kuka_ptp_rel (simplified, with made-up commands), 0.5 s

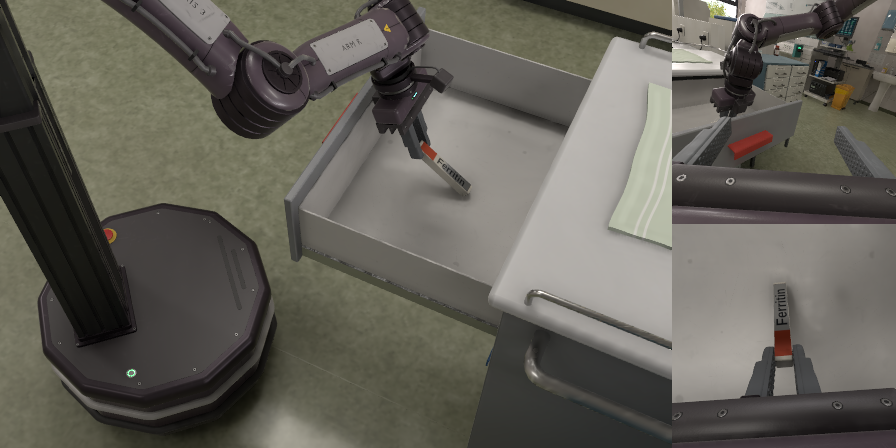R joints 40 35 -64 77 -59 -55 -28, 515 -239 814, 25 -25 -94, -71 -71 0, 18. L joints 39 59 -81 95 -17 53 -141, 383 70 992, -8 -99 -7, -99 7 10, 110. Torso joints 850. Camera 133 -1082 1834, 16 58 -80, 95 -30 -3

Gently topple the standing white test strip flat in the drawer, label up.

R: PTP_REL {A1 0.22, A2 -5.45, A3 3.66, A4 -15.88, A5 -3.42, A6 16.19, A7 -7.43}
R: GRIP(16.6)
L: PTP_REL {A1 -0.03, A2 0.06, A3 0.00, A4 0.06, A5 0.03, A6 0.00, A7 -0.02}
